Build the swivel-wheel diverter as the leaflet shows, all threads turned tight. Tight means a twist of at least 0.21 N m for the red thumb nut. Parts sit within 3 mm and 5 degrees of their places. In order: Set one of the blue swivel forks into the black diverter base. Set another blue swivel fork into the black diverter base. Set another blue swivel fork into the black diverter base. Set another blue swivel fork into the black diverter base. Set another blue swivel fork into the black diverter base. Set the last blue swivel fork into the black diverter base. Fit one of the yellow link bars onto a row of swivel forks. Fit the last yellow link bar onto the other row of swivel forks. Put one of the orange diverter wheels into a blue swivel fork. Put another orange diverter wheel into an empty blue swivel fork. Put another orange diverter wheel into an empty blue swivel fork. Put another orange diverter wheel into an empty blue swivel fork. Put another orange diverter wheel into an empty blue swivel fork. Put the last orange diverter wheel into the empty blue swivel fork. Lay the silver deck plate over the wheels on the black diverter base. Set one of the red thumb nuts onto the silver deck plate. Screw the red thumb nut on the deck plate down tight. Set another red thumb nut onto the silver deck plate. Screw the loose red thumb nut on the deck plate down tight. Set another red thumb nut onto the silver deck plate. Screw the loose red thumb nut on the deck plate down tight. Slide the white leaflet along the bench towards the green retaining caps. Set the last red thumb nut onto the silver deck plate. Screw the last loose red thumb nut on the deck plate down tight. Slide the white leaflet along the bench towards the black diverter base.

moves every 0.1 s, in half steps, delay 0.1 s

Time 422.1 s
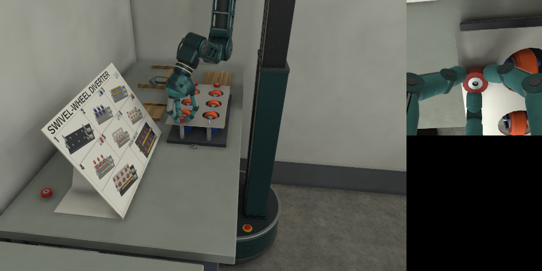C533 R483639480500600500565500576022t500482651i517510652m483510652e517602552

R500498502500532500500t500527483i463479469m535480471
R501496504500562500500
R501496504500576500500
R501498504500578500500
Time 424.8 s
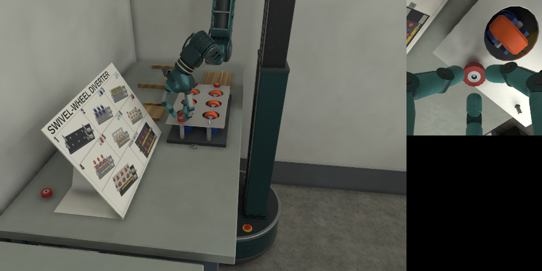C533 R483634480500600500599500513030t500478650i519511651m478513652e516599542

Rt500496502i503502501m499501501
Rt500497501
hold
B499500500
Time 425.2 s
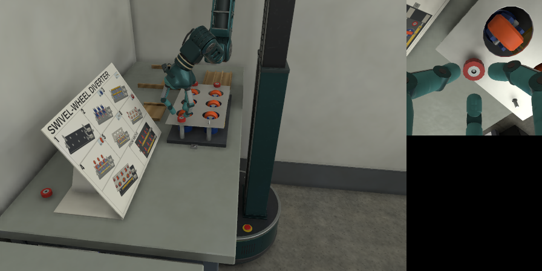C533 R483632480500600500599500513037t500474652i523513652m476514653e516599542

B492500500
B479500500
R504500499 B465500500
B452500501
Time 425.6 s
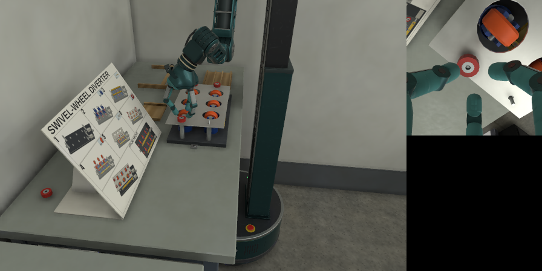C533 R487632480501600500599499513037t500473652i523513652m476514653e520599541

B443500501
B439500501
B439500500
B443500500
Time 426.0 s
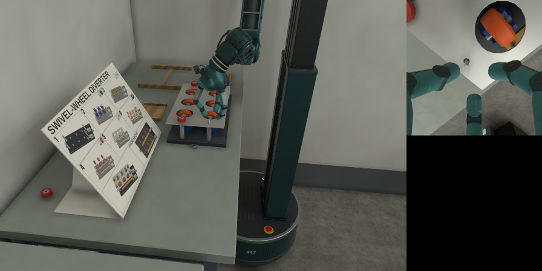C533 R513632478500600500599500513037t500473652i523513652m476514653e542599539

B452500500
B464500500
B478500500
B491500501
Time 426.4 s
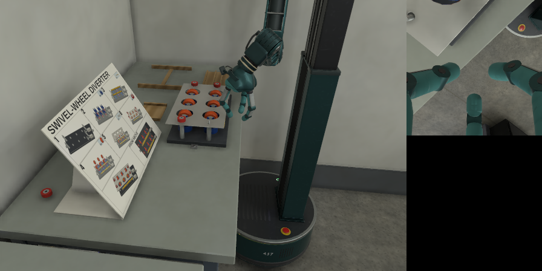C533 R532632476500600500599500513037t500473652i523513652m476514653e563599537

B499500505
B501500511
B501500519
B500500526
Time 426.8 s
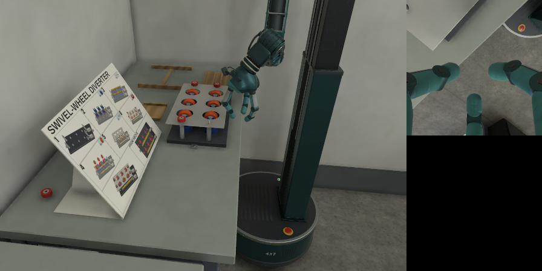C533 R533632475500600500599500515037t500473652i523513652m476514653e565599537

B500500533
B500500540
R500500500 B500500547
B500500552
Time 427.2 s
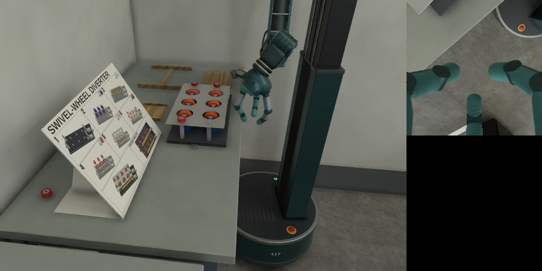C533 R543632469500600500597500525037t500473652i523513652m476514653e567599535

B500500558
B500500563
B500500568
R502500500 B500500572
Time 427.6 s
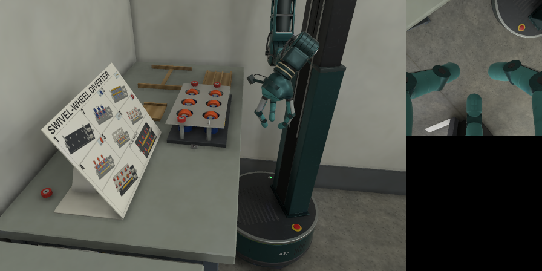C533 R559632462500600500591500542037t500473652i523513652m476514653e572599531

B500500576
R500500500 B500500579
B500500582
B500500584
